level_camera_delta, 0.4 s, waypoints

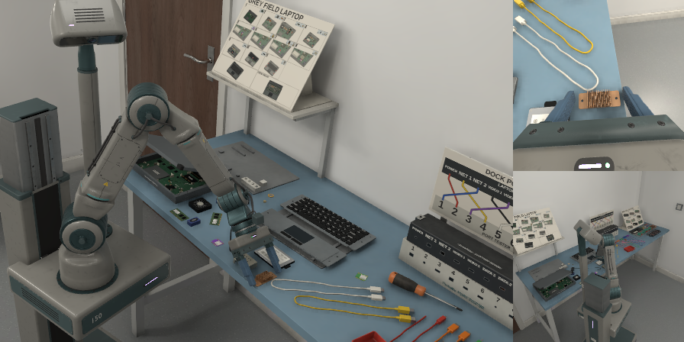R 102 997 1234, 45 72 -53, -77 0 -64, 81. Base. Camera 1013, 4 48 87, 100 -8 0

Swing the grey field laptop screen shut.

R500494500500500500505 B500500500
